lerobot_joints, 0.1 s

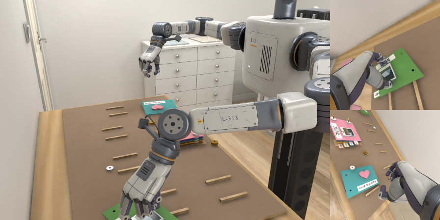R joints 75 93 -71 123 95 -55 -5, 441 -349 147, 1 0 -100, 83 56 1, 19, tips 17 23 107, 17 71 107, 6 43 74, -10 40 66, -22 39 59. L joints 83 48 -93 75 61 -61 57, 687 354 38, -8 -3 -100, -93 -35 8, 58, tips 15 -10 125, 23 -84 126, 6 -84 125, -10 -40 66, -21 -39 60. Torso joints 672. Base. Camera 815 876 518, -31 -87 -39, -94 34 -2
{"right_j1.pos": 74.8, "right_j2.pos": 92.5, "right_j3.pos": -71.4, "right_j4.pos": 122.8, "right_j5.pos": 95.1, "right_j6.pos": -55.2, "right_j7.pos": -4.8, "right_grip.pos": 20, "right_thumb_x.pos": 17.1, "right_thumb_y.pos": 23.3, "right_thumb_z.pos": 106.6, "right_index_x.pos": 17.3, "right_index_y.pos": 70.8, "right_index_z.pos": 107.4, "right_middle_x.pos": 6.2, "right_middle_y.pos": 43.3, "right_middle_z.pos": 74.2, "right_ring_x.pos": -9.8, "right_ring_y.pos": 40.0, "right_ring_z.pos": 65.9, "right_little_x.pos": -21.6, "right_little_y.pos": 39.3, "right_little_z.pos": 59.4, "left_j1.pos": 83.5, "left_j2.pos": 48.2, "left_j3.pos": -93.5, "left_j4.pos": 75.4, "left_j5.pos": 60.9, "left_j6.pos": -60.9, "left_j7.pos": 57.1, "left_grip.pos": 61, "left_thumb_x.pos": 14.8, "left_thumb_y.pos": -10.3, "left_thumb_z.pos": 124.5, "left_index_x.pos": 23.3, "left_index_y.pos": -83.8, "left_index_z.pos": 125.7, "left_middle_x.pos": 5.9, "left_middle_y.pos": -83.7, "left_middle_z.pos": 125.4, "left_ring_x.pos": -9.8, "left_ring_y.pos": -40.4, "left_ring_z.pos": 66.3, "left_little_x.pos": -21.4, "left_little_y.pos": -39.1, "left_little_z.pos": 59.8, "t1.pos": 671.5, "forward.pos": 0.0, "left.pos": 0.0, "turn_left.pos": 0.0}

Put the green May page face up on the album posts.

{"right_j1.pos": 74.8, "right_j2.pos": 92.5, "right_j3.pos": -71.4, "right_j4.pos": 122.8, "right_j5.pos": 95.1, "right_j6.pos": -55.2, "right_j7.pos": -4.8, "right_grip.pos": 20, "right_thumb_x.pos": 17.1, "right_thumb_y.pos": 23.1, "right_thumb_z.pos": 106.6, "right_index_x.pos": 17.3, "right_index_y.pos": 70.9, "right_index_z.pos": 107.3, "right_middle_x.pos": 6.2, "right_middle_y.pos": 43.3, "right_middle_z.pos": 73.8, "right_ring_x.pos": -9.8, "right_ring_y.pos": 39.9, "right_ring_z.pos": 65.9, "right_little_x.pos": -21.3, "right_little_y.pos": 38.9, "right_little_z.pos": 59.1, "left_j1.pos": 83.0, "left_j2.pos": 48.1, "left_j3.pos": -93.6, "left_j4.pos": 75.5, "left_j5.pos": 60.4, "left_j6.pos": -60.7, "left_j7.pos": 57.8, "left_grip.pos": 61, "left_thumb_x.pos": 15.0, "left_thumb_y.pos": -10.0, "left_thumb_z.pos": 124.5, "left_index_x.pos": 23.4, "left_index_y.pos": -83.6, "left_index_z.pos": 125.7, "left_middle_x.pos": 5.9, "left_middle_y.pos": -83.8, "left_middle_z.pos": 125.4, "left_ring_x.pos": -9.9, "left_ring_y.pos": -40.4, "left_ring_z.pos": 66.4, "left_little_x.pos": -21.5, "left_little_y.pos": -39.1, "left_little_z.pos": 59.2, "t1.pos": 671.5, "forward.pos": 0.0, "left.pos": 0.1, "turn_left.pos": 0.0}
